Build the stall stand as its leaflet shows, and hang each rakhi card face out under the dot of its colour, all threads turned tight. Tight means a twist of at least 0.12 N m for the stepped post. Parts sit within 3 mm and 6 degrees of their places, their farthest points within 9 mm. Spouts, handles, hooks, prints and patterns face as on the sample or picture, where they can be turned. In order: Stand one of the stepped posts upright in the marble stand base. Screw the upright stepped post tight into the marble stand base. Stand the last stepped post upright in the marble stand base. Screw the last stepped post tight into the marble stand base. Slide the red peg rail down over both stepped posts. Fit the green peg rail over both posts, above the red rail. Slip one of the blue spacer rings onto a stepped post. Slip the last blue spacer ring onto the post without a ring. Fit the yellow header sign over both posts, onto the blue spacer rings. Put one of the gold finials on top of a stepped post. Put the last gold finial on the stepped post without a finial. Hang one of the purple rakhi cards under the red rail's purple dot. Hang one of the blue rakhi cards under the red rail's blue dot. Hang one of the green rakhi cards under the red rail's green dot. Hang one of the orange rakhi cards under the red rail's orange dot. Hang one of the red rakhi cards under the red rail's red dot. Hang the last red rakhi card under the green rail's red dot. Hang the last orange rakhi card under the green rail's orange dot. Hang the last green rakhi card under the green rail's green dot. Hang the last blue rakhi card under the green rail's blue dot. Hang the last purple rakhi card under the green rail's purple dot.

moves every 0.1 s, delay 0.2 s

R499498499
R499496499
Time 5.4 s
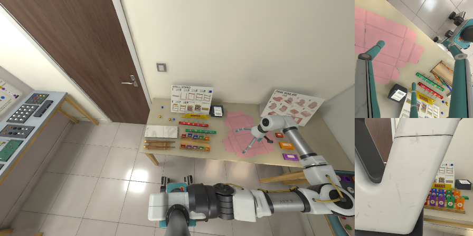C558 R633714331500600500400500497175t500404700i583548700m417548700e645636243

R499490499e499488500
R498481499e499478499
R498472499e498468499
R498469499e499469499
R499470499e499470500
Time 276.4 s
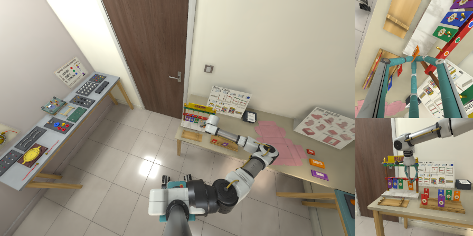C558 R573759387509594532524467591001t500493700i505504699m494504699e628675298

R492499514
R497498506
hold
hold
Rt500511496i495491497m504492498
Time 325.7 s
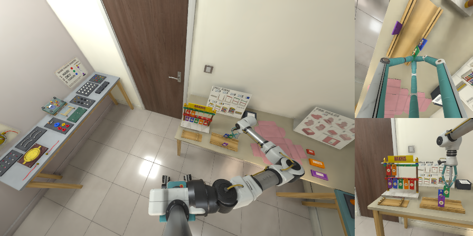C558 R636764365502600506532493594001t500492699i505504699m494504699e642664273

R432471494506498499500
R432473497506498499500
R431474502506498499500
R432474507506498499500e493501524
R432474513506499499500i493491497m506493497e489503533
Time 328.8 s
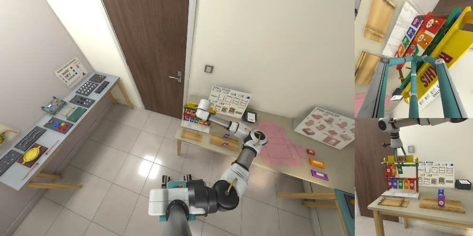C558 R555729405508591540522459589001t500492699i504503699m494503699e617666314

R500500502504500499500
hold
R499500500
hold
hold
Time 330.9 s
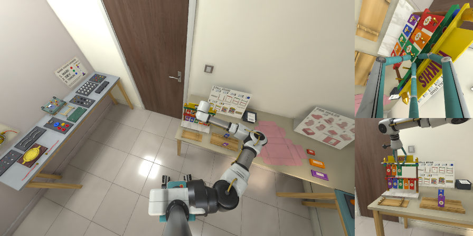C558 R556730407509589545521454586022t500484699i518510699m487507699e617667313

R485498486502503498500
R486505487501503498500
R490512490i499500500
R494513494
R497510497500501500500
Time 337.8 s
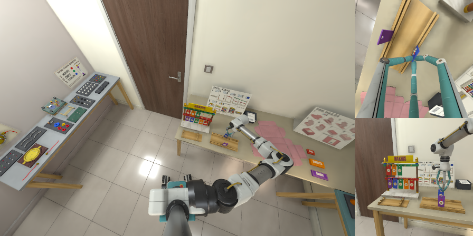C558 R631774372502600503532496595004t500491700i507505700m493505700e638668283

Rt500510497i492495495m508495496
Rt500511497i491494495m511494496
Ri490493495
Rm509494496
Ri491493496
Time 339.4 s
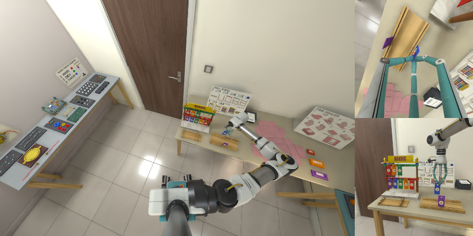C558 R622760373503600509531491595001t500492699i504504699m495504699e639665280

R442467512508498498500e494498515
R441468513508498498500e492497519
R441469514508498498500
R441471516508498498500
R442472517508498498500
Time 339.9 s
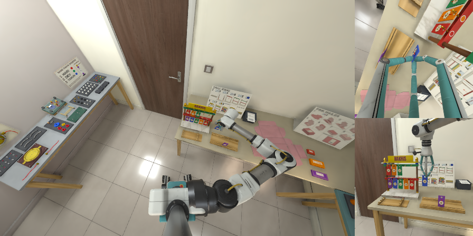C558 R600746379506598520528480594001t500492699i504504699m495504699e638664285

R442472519508498498500
R444474520507498498500
R451476522507499499500e478499533
R459480523506499499500e480498528
R472485521505499499500e484496522
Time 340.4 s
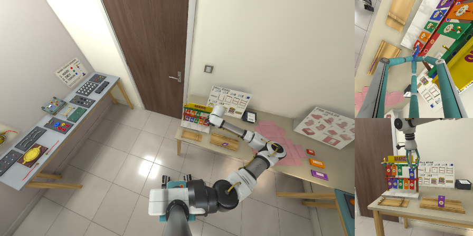C558 R576735388508595530524468592000t500492699i504504699m495504699e631664297

R484491517e489499514
R493495511i492494497m509494496
hold
hold
hold
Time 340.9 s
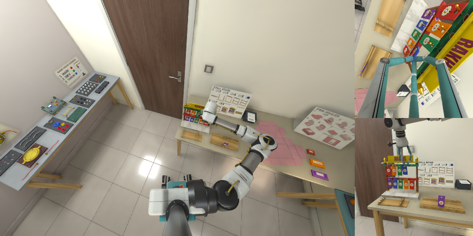C558 R566729396509593536523463590001t500492699i504504699m495504699e624663306

R500499503
R501499508500500499500
R501499511
R502499512502500498500
R502500510503500498500
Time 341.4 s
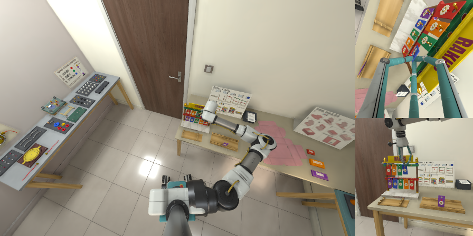C558 R566729398509593536523463590001t500492699i504504699m495504699e624664307

R502500507504500498500
R501500505504500499500
R500500503504500499500
R500500502504500499500
R500500502
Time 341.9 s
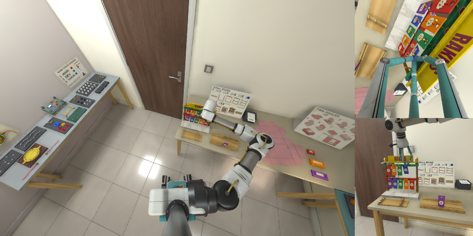C558 R567730403511591539522459589001t500492699i504504699m495504699e622664308

hold
R499499501502500500500
hold
hold
hold
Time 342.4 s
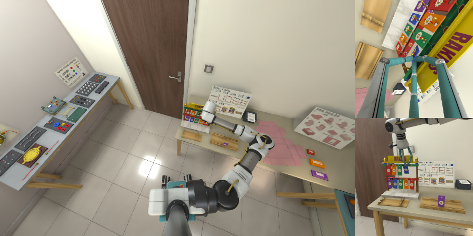C558 R567730404512590543521456587001t500492699i504504699m495504699e623665308

Rt501507497i494495497m507496497
Rt500502499i498498499m502499499
Rt500499500i501500500m499500500
Rt500499500i501501500m499500500
Rt500498500i502501500m498501500
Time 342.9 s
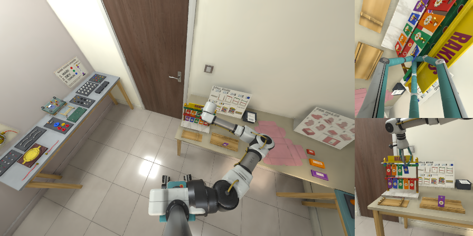C558 R567730404512589543521455587002t500492699i504504700m494504699e623665308

Rt500498500i503501500m498501500
Rt500494500i508503500m495502500
Ri510504500m495502500
Ri511504500
Ri510503501m498501500
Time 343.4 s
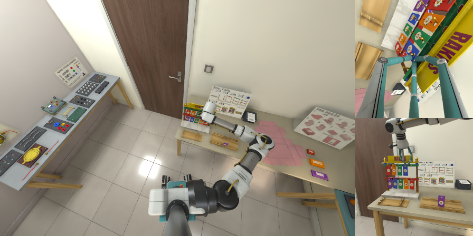C558 R567730404512589543521455587011t500486699i507506699m490506699e623665308

R498498498i509502502
R498494497501501499500i501500501
R498489494502501499500i497498500
R494487490504501499500i496498500
R489490486504501499500i497499500
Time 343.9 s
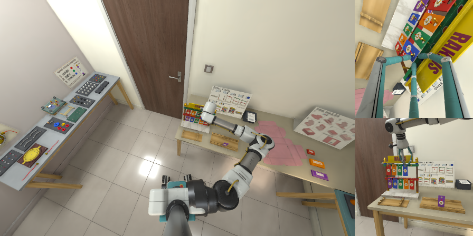C558 R567729404512589544522455586021t500484699i517509700m487508699e623665307

R486498485504502500500
R486506486
R490512490
R494514494501501500500
R497510497
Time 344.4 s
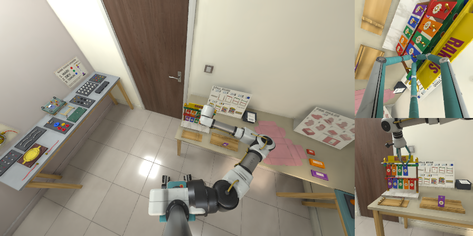C558 R564728399514587548523450584018t500484699i514508700m487508699e624666307

hold
hold
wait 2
R500499501
R501499504
R501499506500499500500
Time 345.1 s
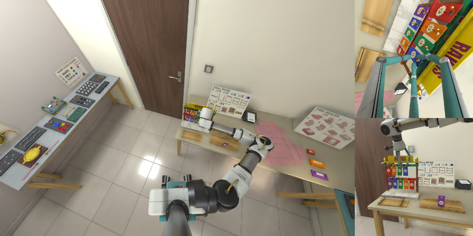C558 R563731399514587548524450583018t500484699i514508700m487508699e624668306

R501499506e500495501
R500498504e501495500
R500498502e501498499
Re501499499
hold
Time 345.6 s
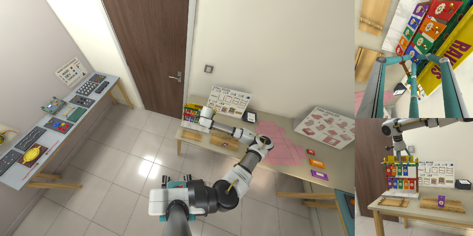C558 R564732401514587548523450583018t500484699i514508700m487508699e623667307

hold
hold
R496499490t500499500i501501500m498501500
R494499481
R495500470499500500500
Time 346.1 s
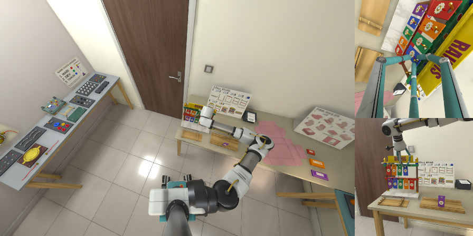C558 R564731401513587548523450583018t500484699i514508700m487508699e623667307

R499501463498500500500
R512506457495501501500
R527512455492501502500
R540516455490502503500
R548518457489501504500
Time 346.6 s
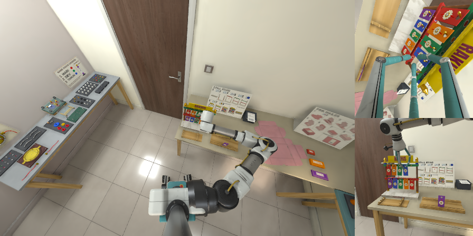C558 R564732390513587547523452584021t500483699i515509700m485509699e627667302

R552520459488501504500
R555522462488501503500
R555523463488502503500
R556524465488502503500
R556524466488502504500
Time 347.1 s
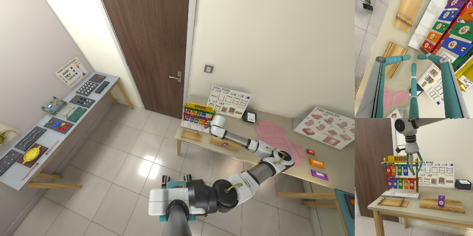C558 R583741372509594533527466590021t500483699i515509700m485509699e639665283

R556526467489502504500
R556528468489501503500
R554529470489501503500
R549530473489501503500
R542529478491501503500
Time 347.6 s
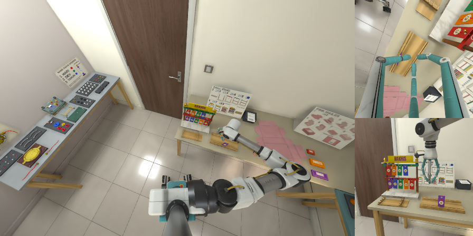C558 R606752358505599516531483594021t500483699i515509700m485509699e644661266

R530527484493501502500
R519521490
R508513494
R502506497
hold
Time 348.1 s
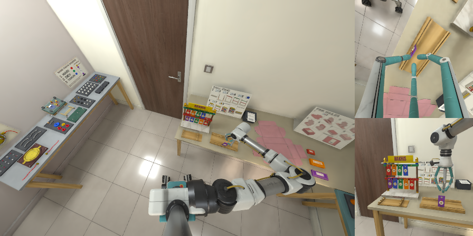C558 R622765349501600504532496595021t500483699i515509700m485509699e645661262

R499499499
hold
hold
R499506499
R498513500
R498518500
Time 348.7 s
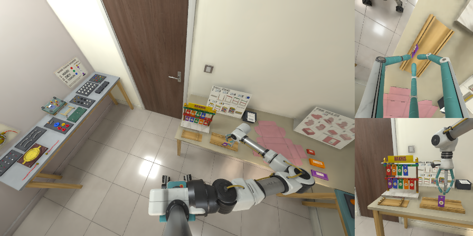C558 R623766348501600504532496595021t500483699i515509700m485509699e645661262

R499517500
R499512500
hold
hold
Rt500502500i498498500m502499500
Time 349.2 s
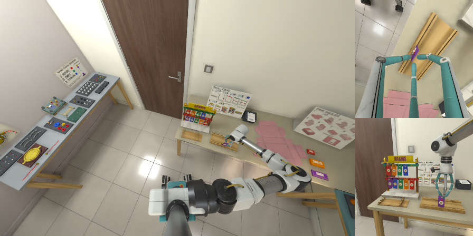C558 R623773348501600504532496595021t500483699i515509700m485509699e644663264

Rt500505500i496497500m504497500
Ri496497500
Rt500505500i495498500m504497500
Rt500505500i495498500m504498500
Rt500505500i496498500m504498500
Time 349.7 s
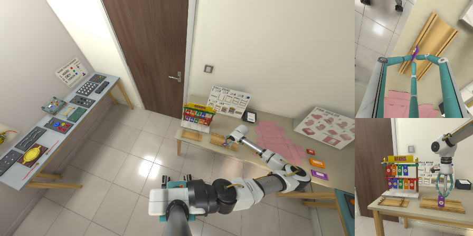C558 R623773348501600504532496595012t500488699i511506700m489506699e644663264

Rt500505500i496497500m504498500
Rt500499500i495497500m501500500
Rt500499500i495496500
Rt500505498i495496497m505496498
Rt500511497i491494495m510493496
Rt500511496m511493495
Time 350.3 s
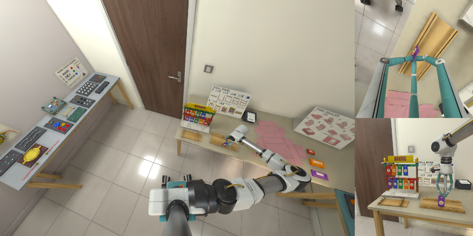C558 R623773348501600504532496595004t500490700i505504700m492505700e644663264

Ri490493495
hold
Ri492493496
Rt500509497m509494496
hold
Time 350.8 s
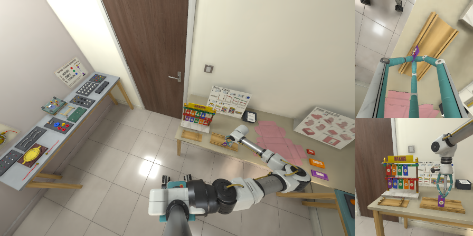C558 R623773348501600504532496595000t500493699i504504699m495504699e644663264

hold
R498490498
R497480499
R491468503502499499500
R482460509504499499500
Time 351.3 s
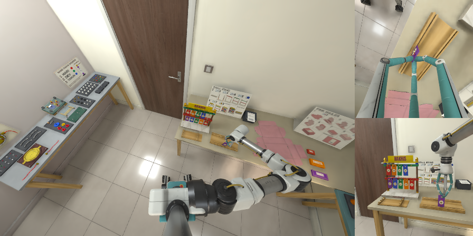C558 R623772348501600504532496595000t500493699i504504699m495504699e644663264

R470456518506498498500
R462456525507498498500e499495512
R456458530508498497500
R453460533509498497500
R452462534509498497500
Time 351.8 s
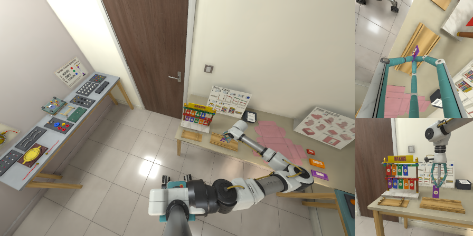C558 R613757355503599511530489595000t500493699i504504699m495504699e644661264

R452464535509498497500
R452465537509498498500
R453467539509498498500
R454468540509498498500
R456470542509498498500
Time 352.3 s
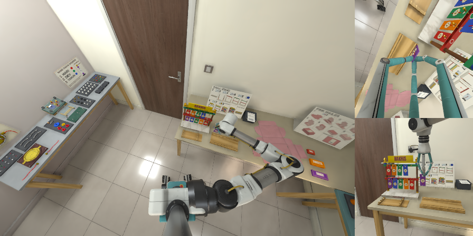C558 R594741371507597523527476593000t500493699i504504699m495504699e641661277

R461474541508498498500
R469478539507498498500
R479484532506499499500e486498524
R489490524504499499500
R495495513
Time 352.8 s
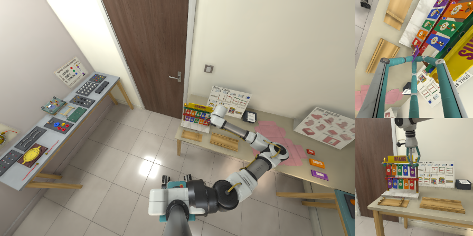C558 R579731388509594534523465591000t500493699i504504699m495504699e633663293

R498497506
hold
hold
hold
R500499503501501500500
R502500507501502499500
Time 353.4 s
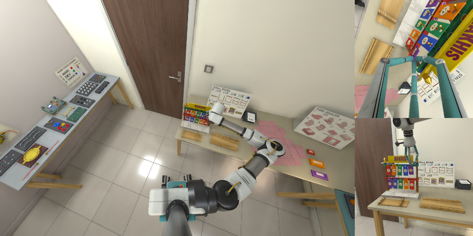C558 R577729394509593536523463590000t500493699i504504699m495504699e631662298

R502500510502502499500
R502500510503501499500
R502500509504500499500
R501500507504500499500i491494496m509493496
R501500505504500499500
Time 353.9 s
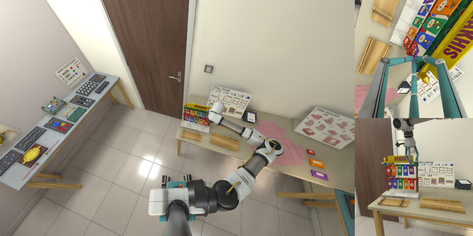C558 R579730397510592538524460589000t500493699i504504699m495504699e630663299

R500500504504500499500
R500500502504500499500
R500500502503500499500
R499500501502500499500
R499499500
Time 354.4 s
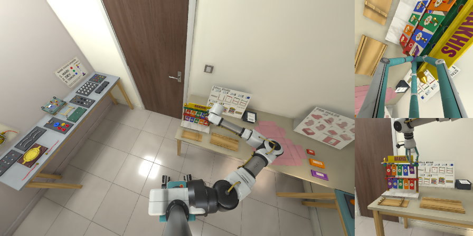C558 R579730400512589543523455586000t500493699i504504699m495504699e630664299

hold
hold
Rt500507498i493495497m507495497
Rt500502499i498498499m502498499
Rt500499500i501500500m499500500
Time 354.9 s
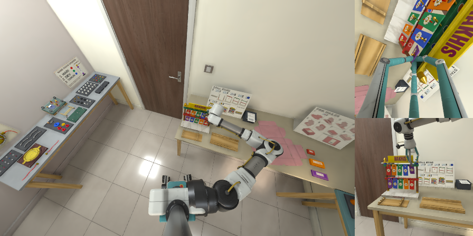C558 R579730401512589544523454586000t500493699i504504699m495504699e630664299

Rt500499500i501501500m499501500
Rt500498500i502501500m498501500
Rt500498500i502501500m498501500
Rt500494500i507503500m495502500
Ri509504500m495502500
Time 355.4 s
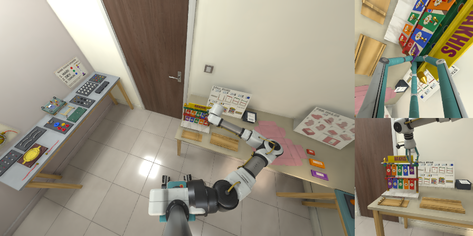C558 R579730401512589544523454586005t500490700i505505699m493506699e630664299

Ri510503500
Ri509502501m498501500
R498498499i509501501
R497494498501500500500i509501502m499500500
R496489495503500499500
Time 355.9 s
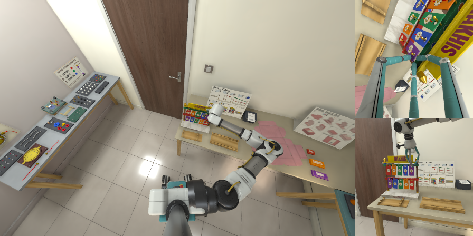C558 R580730401512589544523454586017t500484700i511508698m487508699e630664299

R493488491i501500501
R489490486504501499500i496499500
R487498485i495499500
R486506486502501500500i496499500
R490511491
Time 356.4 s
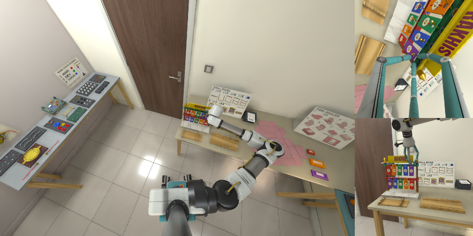C558 R577727398513587547523451584020t500484700i516509700m487508699e630664298

R494513495
R497509497
hold
R499500499
R499499499
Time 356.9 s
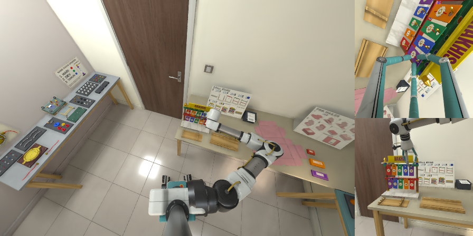C558 R574731395513587548524450583018t500484700i514508700m487508699e631666297

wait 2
R500499501
R500498503
R500498504
R500498505
R501499504
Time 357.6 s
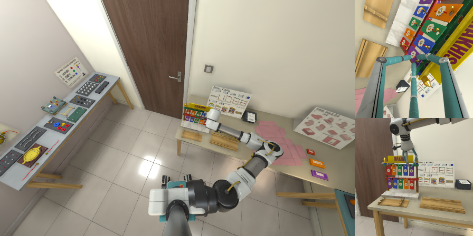C558 R575732396513587548524450583018t500484700i514508700m487508699e631666297

R501499504501500499500
hold
hold
hold
hold
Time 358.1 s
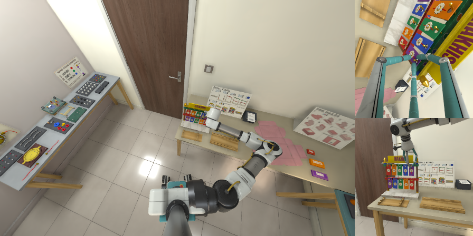C558 R575731398514586549523449583018t500484700i514508700m487508699e630667298

R497498491
R495498483t500497500i502501500m498501500
R497498470t500492500i507504500m493504500
R503499461t500487500i512507500m488507500e517495473
R517499456t500487500i512507500m488507500e523490461
